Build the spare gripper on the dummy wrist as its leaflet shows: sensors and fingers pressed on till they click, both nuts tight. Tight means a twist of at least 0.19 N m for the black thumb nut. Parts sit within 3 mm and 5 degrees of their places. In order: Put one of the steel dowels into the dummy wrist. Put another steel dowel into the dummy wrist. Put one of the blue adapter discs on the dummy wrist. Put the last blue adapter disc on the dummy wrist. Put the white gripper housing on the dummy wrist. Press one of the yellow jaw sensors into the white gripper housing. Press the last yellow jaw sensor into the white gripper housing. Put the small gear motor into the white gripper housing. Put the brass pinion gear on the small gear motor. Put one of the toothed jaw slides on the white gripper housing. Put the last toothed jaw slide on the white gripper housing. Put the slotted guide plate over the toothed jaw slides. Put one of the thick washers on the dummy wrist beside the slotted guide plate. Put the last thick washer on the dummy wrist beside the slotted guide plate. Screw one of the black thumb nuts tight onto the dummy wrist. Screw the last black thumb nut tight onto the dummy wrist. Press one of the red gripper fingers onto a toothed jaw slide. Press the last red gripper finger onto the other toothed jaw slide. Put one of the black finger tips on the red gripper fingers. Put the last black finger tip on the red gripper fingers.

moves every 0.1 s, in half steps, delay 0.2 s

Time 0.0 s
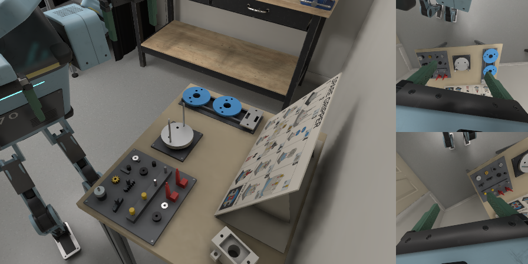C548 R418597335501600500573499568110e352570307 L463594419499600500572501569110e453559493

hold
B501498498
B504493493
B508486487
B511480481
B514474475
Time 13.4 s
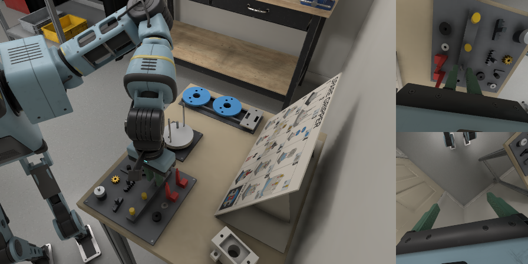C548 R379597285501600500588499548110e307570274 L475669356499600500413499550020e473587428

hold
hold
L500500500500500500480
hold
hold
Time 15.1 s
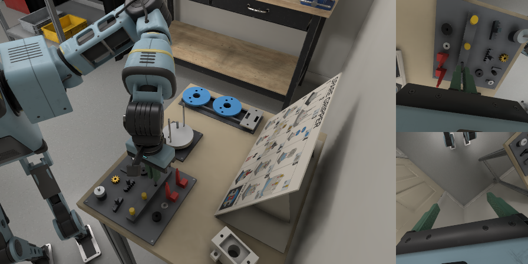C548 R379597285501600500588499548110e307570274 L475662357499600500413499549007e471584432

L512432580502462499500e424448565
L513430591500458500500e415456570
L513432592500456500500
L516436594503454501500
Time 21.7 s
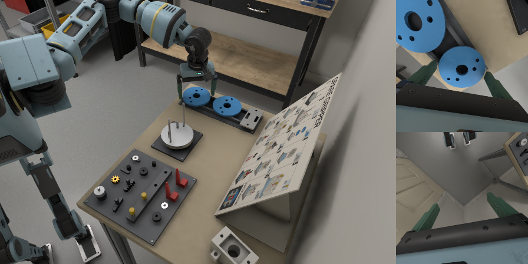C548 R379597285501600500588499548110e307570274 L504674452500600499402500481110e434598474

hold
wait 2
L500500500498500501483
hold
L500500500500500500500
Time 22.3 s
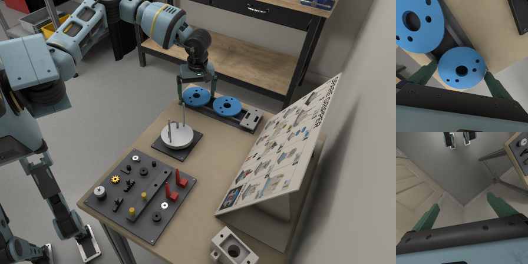C548 R379597285501600500588499548110e307570274 L504675452500600499402500481109e434598474

hold
hold
hold
L500482500
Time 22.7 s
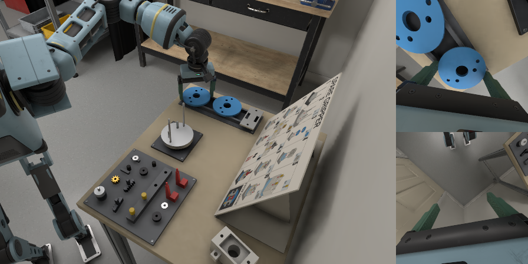C548 R379597285501600500588499548110e307570274 L504675452500600499402500481103e434598474

L501462502e492494501
L501436502e488490502
L499416496
L491406471
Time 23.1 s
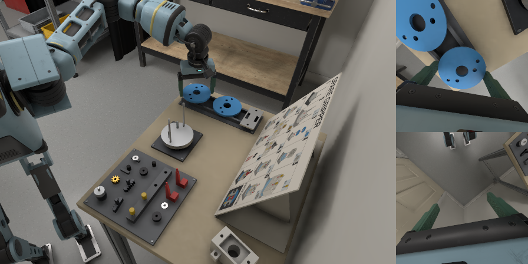C548 R379597285501600500588499548110e307570274 L504667452500600499402500481103e433597474

L481408443
L473426416
L467446399
L466460389
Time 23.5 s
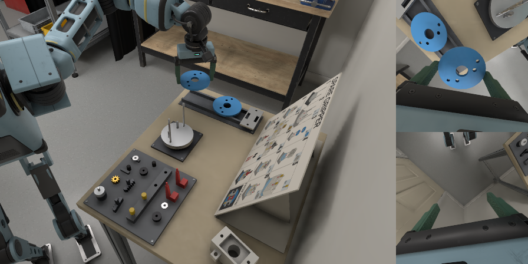C548 R379597285501600500588499548110e307570274 L501648441500600499402500481103e431589472

L467464387e525484481
L465466385
L466470389
L471492406
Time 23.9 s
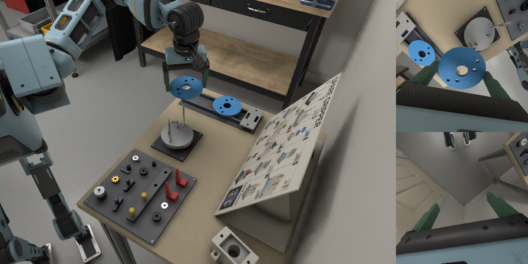C548 R379597285501600500588499548110e307570274 L494640417500600499402500481103e436584468

L480514431
L489524461
L496524487
hold
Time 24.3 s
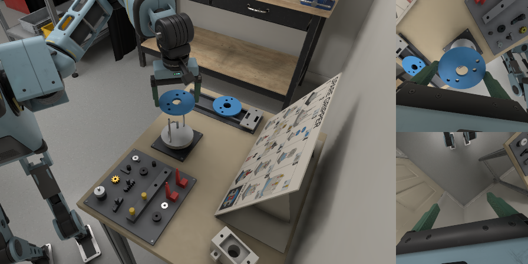C548 R379597284501600500588499548110e307570274 L489641402499600499402499481103e442582463

L500504500
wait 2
L500502500
L500506500
L500512500
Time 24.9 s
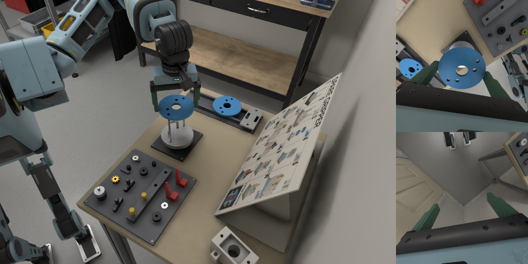C548 R379597285501600500588499548110e307570274 L489643402499600499402499481103e443583463

L500516500
L500526500
L500532500
L500528500
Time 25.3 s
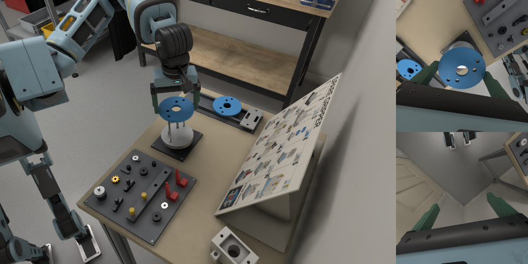C548 R379597285501600500588499548110e307570274 L489646402499600499402499481103e443583463

L501518502
L500508500
hold
hold
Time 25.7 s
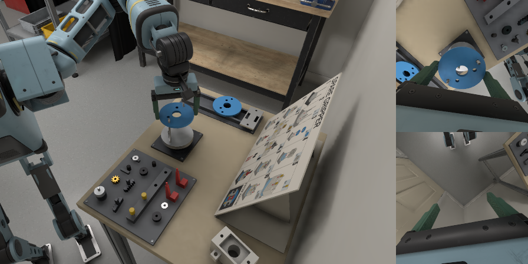C548 R379597285501600500588499548110e307570274 L489651402499600499402499481103e444584463

hold
L500510500
L500524500
L500538500
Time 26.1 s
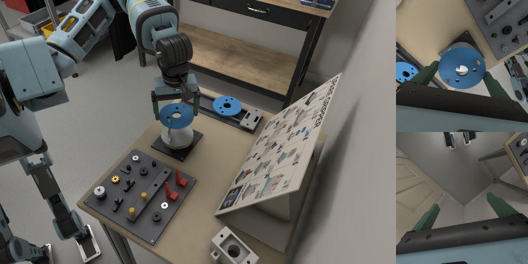C548 R379597285501600500588499548110e307570274 L489652401499600499402499481103e444584463

L500546500
L500544500e511514501
L501536502
L500526500
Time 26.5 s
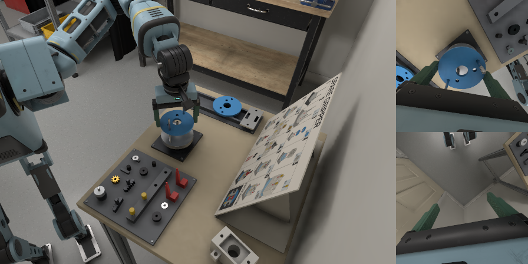C548 R379597285501600500588499548110e307570274 L488661402499600499402499481103e446586463

L498516501
L500508500
hold
L500500500
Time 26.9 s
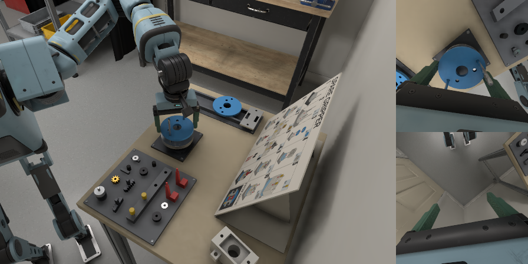C548 R379597285501600500588499548110e307570274 L488665402499600499402499481103e447587462

hold
hold
hold
L500508500
L500516500
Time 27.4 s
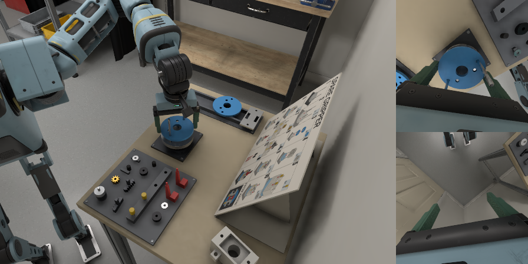C548 R379597285501600500588499548110e307570274 L488665402499600499402499481103e447587462

L500522500
L500524500
L500520500502500499500
L500512500
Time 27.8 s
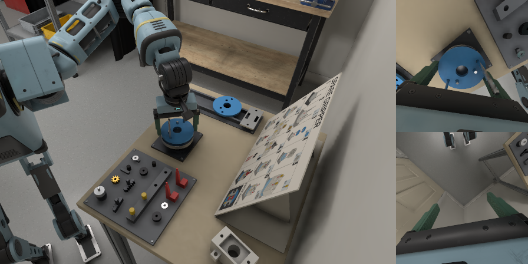C548 R379597285501600500588499548110e307570274 L488669402499600499402499481103e448588462

L500506500
hold
hold
hold
L500504500500500500510
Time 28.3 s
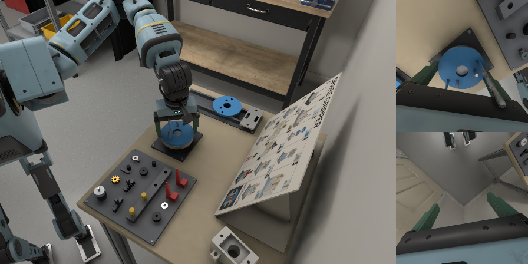C548 R379597285501600500588499548110e307570274 L488670402499600499402499481103e449588461

hold
hold
hold
hold
hold
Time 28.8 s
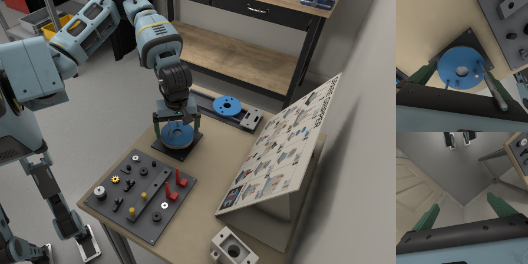C548 R379597285501600500588499548110e307570274 L488671402499600499402499481110e449588461

L500484500
L501470504
L507462527
L517462553
L532476578e460498526
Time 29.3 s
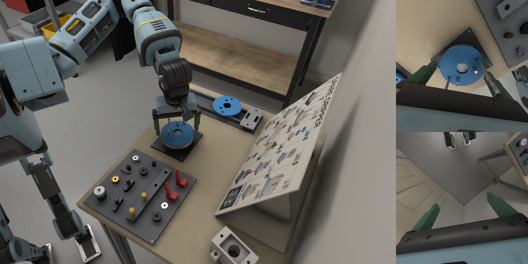C548 R379597284501600500588499548110e307570274 L489666404499600499402499481110e446586463

L546492590e469508523
L559504590e486512515
L570506585500500500500e506516504
L581508573e526522496
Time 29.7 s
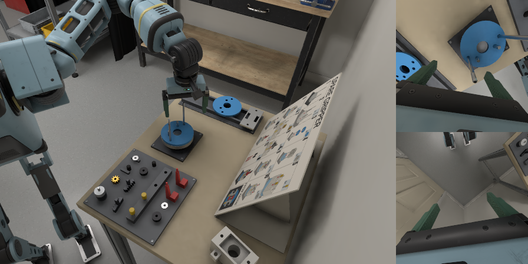C548 R379597285501600500588499548110e307570274 L498663422499600499402499481110e440587467

L589508561e542528486
L597510546
L600512535
L589518521
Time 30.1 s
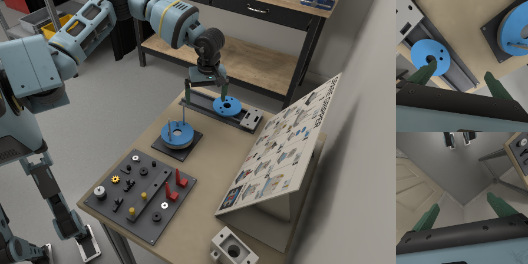C548 R379597285501600500588499548110e307570274 L517665436499600499402499481110e448593464

L569524513
L539524504
L515522499
L504514499499500498500
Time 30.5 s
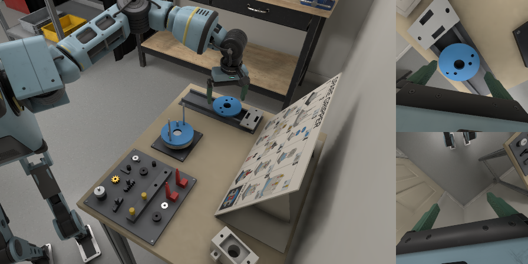C548 R379597285501600500588499548110e307570274 L532669439499600499402499482110e459599458

hold
hold
hold
L499510498
L499518498
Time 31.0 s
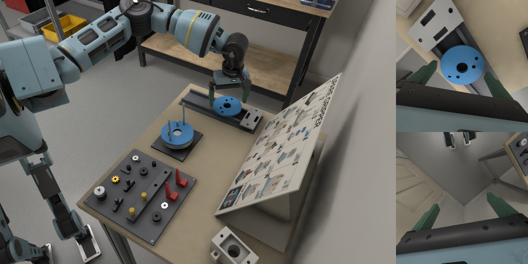C548 R379597285501600500588499548110e307570274 L532671439500600499402500482110e459600458

L500520500
L500514500
L500508500
hold
